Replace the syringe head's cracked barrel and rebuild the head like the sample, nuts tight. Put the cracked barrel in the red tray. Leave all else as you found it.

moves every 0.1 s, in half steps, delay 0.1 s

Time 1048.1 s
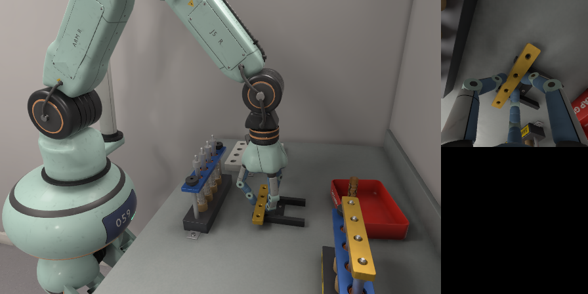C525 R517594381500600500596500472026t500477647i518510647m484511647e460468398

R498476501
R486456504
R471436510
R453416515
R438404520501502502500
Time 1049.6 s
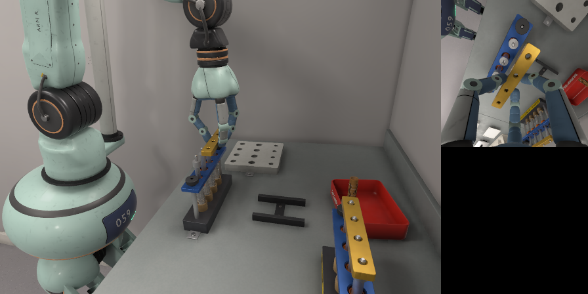C525 R494557388500600500596500471026t500477647i518510647m484510647e422450408

R471500510
R474502508500502500500
R484506505
R492508502
R498510501
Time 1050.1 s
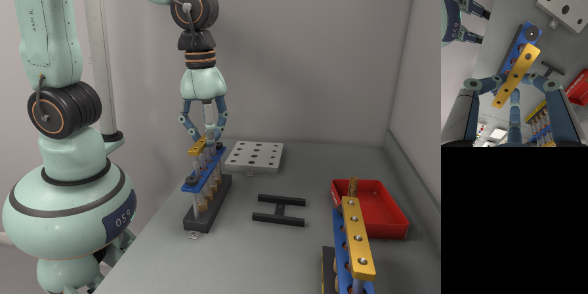C525 R487558390500600499595500467026t500477647i518510647m484510647e416449409

R500510500
R500512500
R500514500
R500512500
R500508500
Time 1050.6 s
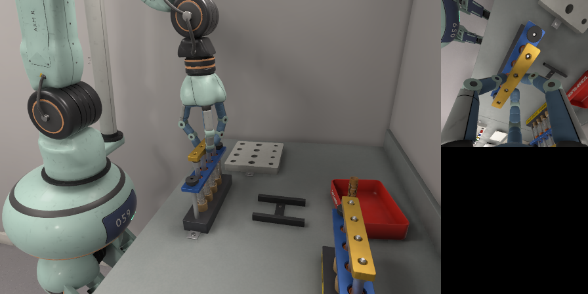C525 R487561390499600499595500467026t500477647i518510647m484510647e418449409

R500506500
R500504500
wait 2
Rt500501500i500501500m499500500
Rt500500501i500500501m500500501
Rt500498500i502501500m498501500
Rt500496500i504501500m496501500
Rt500490499i511505499m488506499
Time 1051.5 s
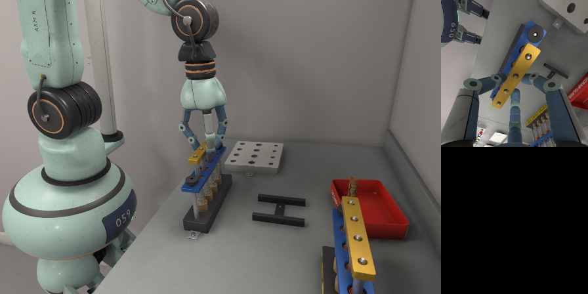C525 R487562390499600499595500467029t500475648i518511647m483512647e419449409

Rt500478499i520511499m478511499
Rt500482499i519511499m480511499
Ri513508500m487507500
Rt500497500
hold
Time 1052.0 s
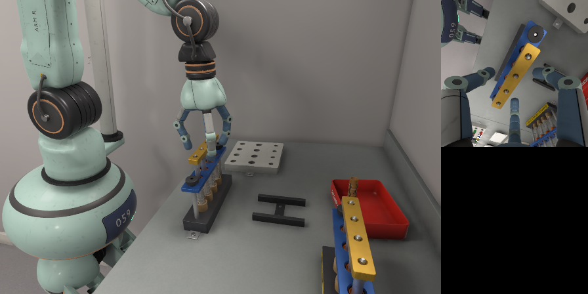C525 R487563390499600499595500467075t500454646i539522646m461523647e419449409

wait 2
R500492500
R500478500
R494460501
R482440506500498500500
R468424509
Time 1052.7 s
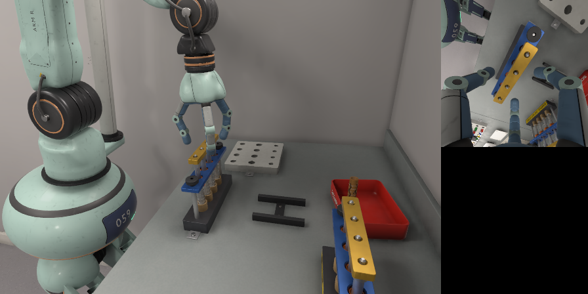C525 R487558390499600499595500467076t500454647i540523647m461523647e416449410

R454414513502496499500
R452422514502496499500
R461440513501496502500
R477464509501498502500
R492488502
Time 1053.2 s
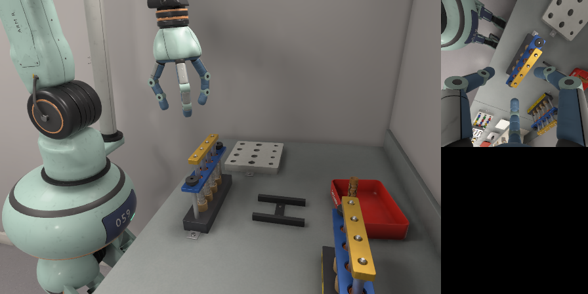C525 R476537394500600500596500470076t500454647i540523647m461523647e396448415

hold
hold
R500500500
hold
hold
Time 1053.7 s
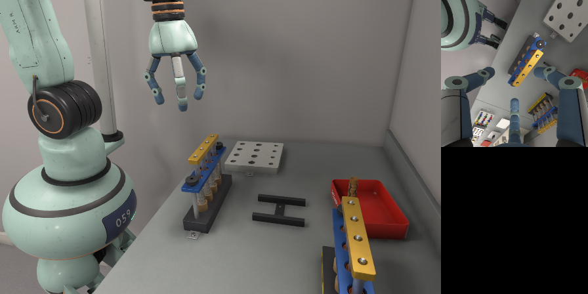C525 R475536394500600500596500471076t500454647i540523647m461523647e394448415

hold
hold
hold
hold
hold
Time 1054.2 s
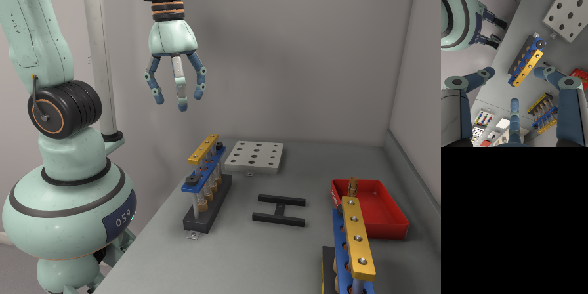C525 R475536394500600500596500471076t500454647i540523647m461523647e394448415

done
